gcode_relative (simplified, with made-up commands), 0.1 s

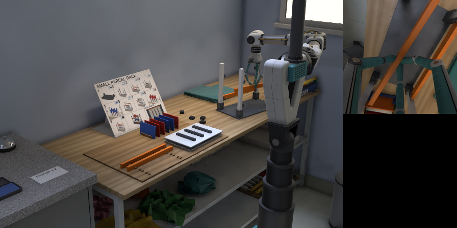R 494 -609 160, -1 1 -100, 94 -33 -1, 5, tips 0 -15 198, 4 3 197, -5 3 196. Base. Camera -752 1661 945, 60 -72 -36, -77 -64 0

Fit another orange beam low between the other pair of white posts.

G91 G1 X0.0 Y0.2 Z-8.6 A0.0 B0.0 C0.0 S21.0
